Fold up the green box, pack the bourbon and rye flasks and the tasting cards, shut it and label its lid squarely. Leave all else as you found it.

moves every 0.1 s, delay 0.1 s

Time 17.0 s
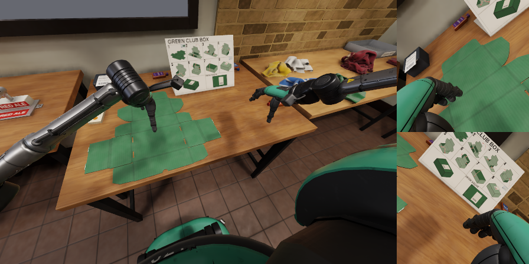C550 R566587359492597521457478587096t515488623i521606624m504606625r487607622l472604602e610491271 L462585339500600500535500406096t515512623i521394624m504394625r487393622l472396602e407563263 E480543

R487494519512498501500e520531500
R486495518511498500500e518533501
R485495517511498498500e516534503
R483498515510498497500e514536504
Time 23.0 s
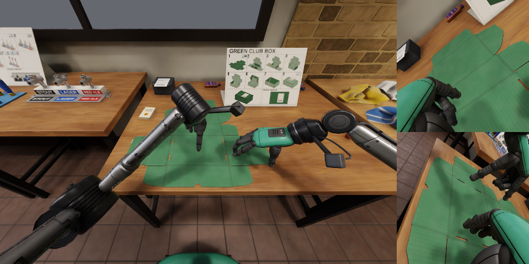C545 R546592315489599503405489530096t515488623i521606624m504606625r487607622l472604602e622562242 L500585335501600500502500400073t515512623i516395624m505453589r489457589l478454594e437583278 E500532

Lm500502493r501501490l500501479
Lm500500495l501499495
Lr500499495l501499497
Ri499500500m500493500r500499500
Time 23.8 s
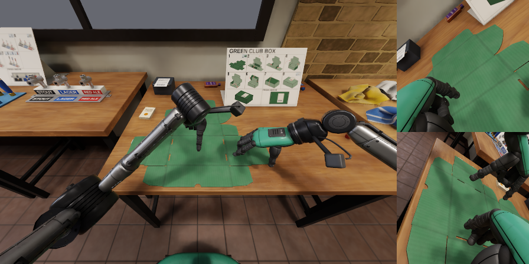C545 R546592315489599503405489530084t515488623i518605624m504569616r488580621l473590608e622562242 L500585335501600500502500400072t515512623i515395624m506456574r490460567l479461560e437583278 E500532

Rr502488463l504476456
Rm500498493r501499488l500497472
Rm500500495r500500498l500500492
Ri500496501m500500496r500500497l500501496 Li500502501
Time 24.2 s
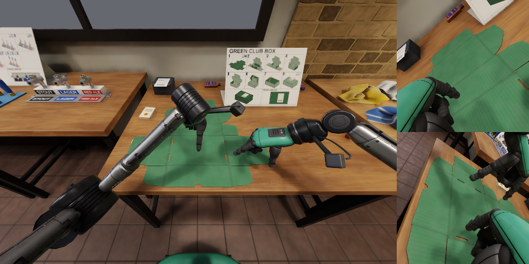C545 R546592315489599503405489530071t515488623i515605624m506543578r490540569l479538563e622562242 L500585335501600500502500400072t515512623i515395624m506456574r490460566l479461560e437583278 E500532

R499503500t500506501i500490501 L493502497501505500500t500494502i500512502
R499508500t500511501i500486500 L483504492501513500500t500489501i500517499
R499510500t500512501i500487494 L475505489502518499500t500489501i500513497
R499510500t500511499i500487487 L473506489502520499500t500490499i500510489
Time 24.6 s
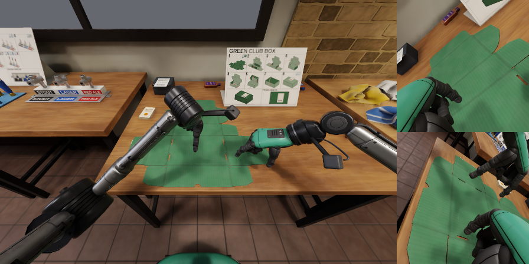C545 R545594315489599503405489530060t515494624i515594625m506543575r490540566l478539560e621562242 L497586333500600500493500400060t515506625i515407625m506456574r490460566l479461560e431584275 E500532

R500509500t500511493i501488484 L473507489501520499500t500491495i501511484
R500507500t500513484i501490489 L474506489501520499500t500489488i501510487
R500506500t500510484i501490495 L475506489501520499500t500488484i501510494
R500506500t500509489i500497499 L474506489501519499500t501490487i501505499
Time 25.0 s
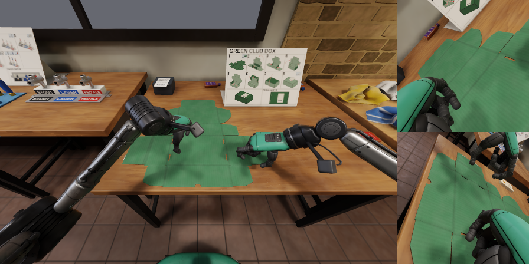C545 R545598315489599503405489530031t516513613i516575608m506543575r490540566l478539559e621564241 L484588328503600503461504408034t516489616i516424608m506456574r490460566l479461560e412586262 E500532

R500506500t501509497i500498500 L474506489501519498500t501489493i501505500
R500505499t500505499i501495498m500500498r500500499l500500499 L474506489501519498500t500498500i501503499
R500505499t500501499i500497500m500500499l501500500 L474506489501520499500t500492498i502511496m500500497r500500497l500500498
R500505500t501502500 L474506489501520499500t500498499i500501500m500501500r500501500l501500500
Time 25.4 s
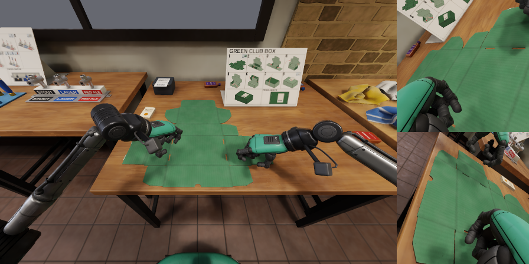C545 R546600315489599503405489530020t516522607i517571607m506543574r490540566l478539559e621564241 L475591323505600504439506421022t517479607i517430608m506456574r490460566l479461560e402584254 E500532

R500506500t501502500m500500501 L474507489501519499500t500498499m500500501r500500501l500500501
R500506500i500499500 L474507489502519499500t501500500l500500501
R500506500t500507497i501492497m500500499r500501498l500500499 L474507489502520499500
R500505500t500501500i500501500m500500501r500500501l500499500 L474509489501520499500t500499500
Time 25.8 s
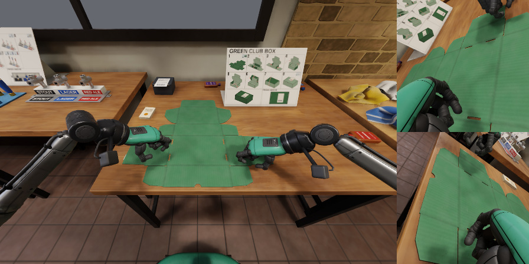C545 R545603315489599503405489530017t517524606i517569607m506543574r490540566l479539559e621565240 L462594318508600505417509445018t517476606i517431608m506456574r490460566l478461560e390578241 E500532

R500506500i500503501m500500501r500500501 L477512491501517499500
R500506500m500500501l500500501 L482516493501513499500
R500506500 L489518495500509500500
R500506499 L495519497
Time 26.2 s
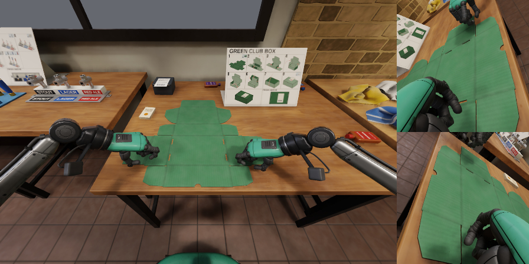C545 R545606315489599503405489530017t517525607i517570608m506543575r490540566l479539560e620566240 L454600314511599504407512466017t517475606i517431608m506456575r490460566l478461560e387576236 E500532

R500506499 L498518499500502501500
R500505500 L499518500
R500503500 L500514500500500500500
hold
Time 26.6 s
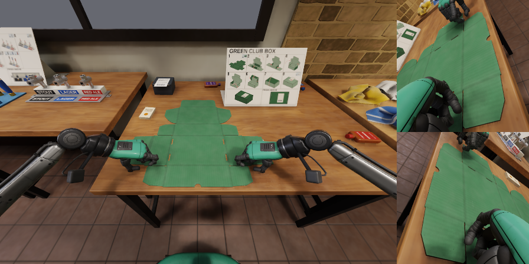C545 R545608315489599503405489530017t517525607i517570608m506543575r490540566l479539560e620567240 L452608314510599504406511469017t517475606i517431608m506456575r490460566l478461560e388578234 E500532

R500500500
hold
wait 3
L499499500
R499499500
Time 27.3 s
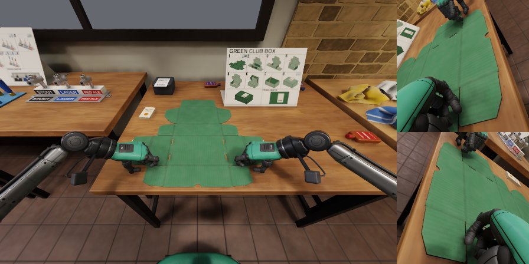C545 R545608315489599503405489530017t517525607i517570608m506543575r490540566l479539560e620567240 L453608314510599504406511468017t517475606i517431608m506456575r490460566l478461560e388578234 E500532

hold
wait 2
R500500499
R500502499 L500502499
R500503499500500501500 L500503499
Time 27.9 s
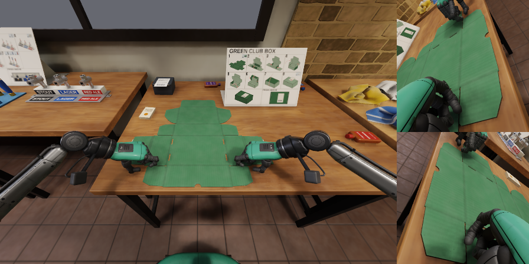C545 R545608315489599503405489530017t517525607i517570608m506543575r490540566l479539560e620567239 L452608314510599504406511468017t517475606i517431608m506456575r490460566l478461560e388578234 E500532

R500503500 L500503499
R500502500 L500502500500500499500
R500502499 L500502500
R500503499 L499502500
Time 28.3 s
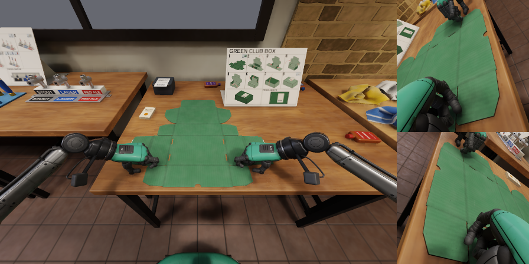C545 R545610315488599503405488530017t517525607i517570608m506543575r490540566l479539560e620567239 L452610314511599504406512469017t517475606i517431608m506456575r490460566l478461560e388578233 E500532

R500503499500500501500 L499502499
L500503499
hold
Rt501499501 L500502500t501502501
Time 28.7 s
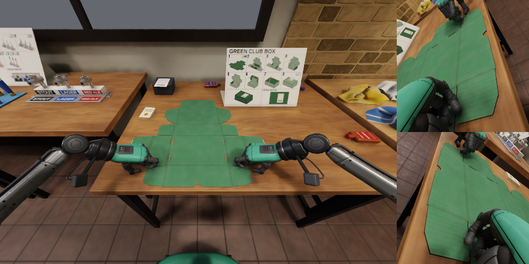C545 R545610315488599504405487530016t516525606i517570608m506543575r490540566l479539560e620567239 L452610314511599504406512468016t516475605i517431608m506456575r490460566l478461560e388578233 E500532

hold
Rt501498501
Lt501502502
R499502499t502498502
R498502499 L501502500
R496502499 L503501500t502503502
R495502499500500501500 L505501499500500499500
R494502500 L506502499
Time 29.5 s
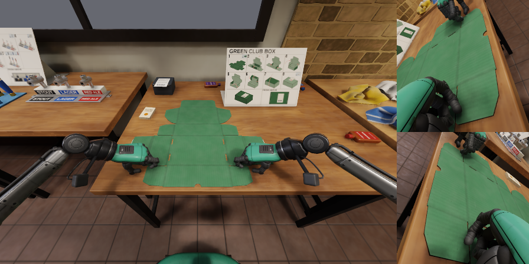C545 R545610315488599504405487530017t516524606i517570608m506543575r490540566l479539560e620567239 L453610314511599504406511468017t516476606i517431608m506456575r490460566l478461560e388578234 E500532

R494502499 L506502500
R494503499 L506502500
R494503500 L506502500t501500501
R500500500500500500500 L500500500500500500500
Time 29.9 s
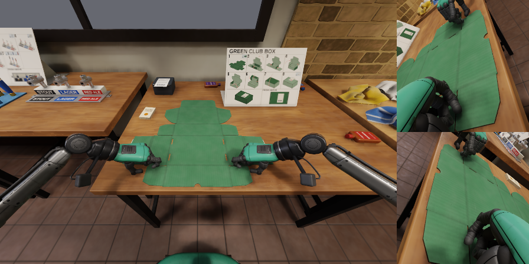C545 R542610315487599504405487530018t517524606i517570608m506543575r490540566l479539560e619569240 L455610314511599504406512468019t518477607i517431608m506456575r490460566l478461560e389579234 E500532

R502501500 L498501500t501499501
Lt500499501
hold
Rt500500501
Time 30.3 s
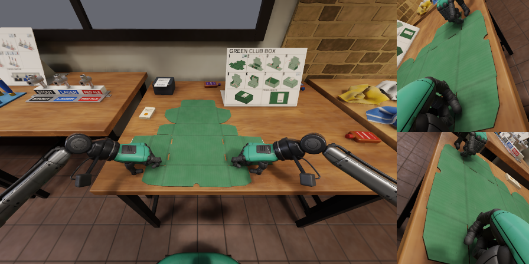C545 R543610315488599504405487530018t518524607i517570608m506543575r490540566l479539560e619568240 L454610314511599504406512468018t518476607i517431608m506456575r490460566l478461560e389579234 E500532

hold
R500502500 L500502500t499500500
R499503500t499500500 L502503500
R496503500 L504503500t499500499
R494503500 L506502500
R494503500 L507502500
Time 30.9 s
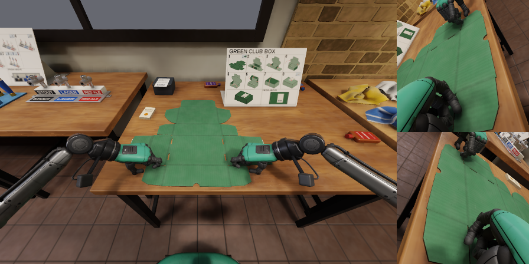C545 R542610315488599504405487530018t517523606i517570608m506543575r490540566l479539560e619569240 L455610314511599504406511468018t516476606i517431608m506456575r490460566l478461560e389579235 E500532

R500501501 L500501500t500499500
R501502500
Rt501502500
Lt501499500
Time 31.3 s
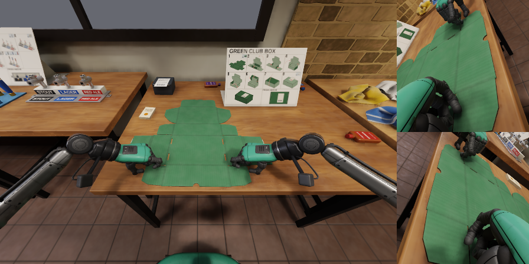C545 R542610314488599504405487530017t517524606i517570608m506543575r490540566l479539560e619569240 L455610314511599504406512468017t516476606i517431608m506456575r490460566l478461560e389579234 E500532

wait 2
R498501499 L502500501500501499500
R497499498500501501500 L503498502t501500501
R496495499t501502500 L504494502500501500500
R496489499 L505490501
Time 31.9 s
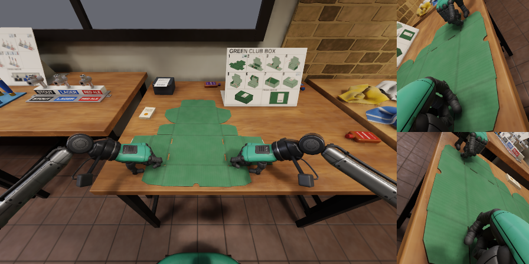C545 R541609314487599504406487530019t516522607i517570608m506543575r490540566l479539560e619569240 L456609314511599504406512469018t517477607i517431608m506456575r490460566l478461560e389579235 E500532

R494484499500501500500 L506485500
R491482499t502505498 L508483499t501496498
R487481499 L512481499t501496497
R482480499t503507497 L517480499t501495496
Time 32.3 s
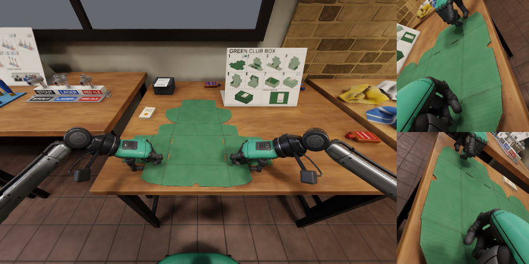C545 R540603314488599505406487531020t515521608i517570608m506543575r490540566l479539560e619568242 L457603314511599504405511470021t516479609i517431608m506456575r490460566l478461560e389578238 E500532

R474480500 L525479499t502493496
R467483500499500501500t503508497 L532481500
R463491500t503507498 L537489500t502494498
R462499500500500501500t503505500 L538498500500500498500
